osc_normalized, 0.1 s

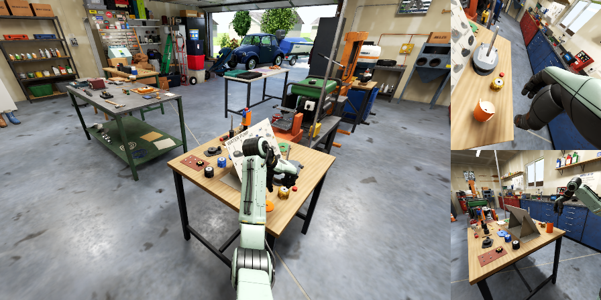R 737 233 990, 6 -4 -100, 83 -55 7, 54, tips 20 18 149, 31 90 150, 8 93 150, -13 48 80. Base. Head 36 31. Camera 103 52 1540, 70 50 -52, 58 -81 0

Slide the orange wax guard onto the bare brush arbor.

[0.024, 0.078, -0.035, -0.006, -0.010, -0.102, 0.31, 0.000, 0.016, 0.000, 0.001, -0.006, 0.000, 0.000, 0.000, 0.000, 0.000, 0.000, 0.000, 0.000, 0.000, 0.000, 0.000, 0.000]
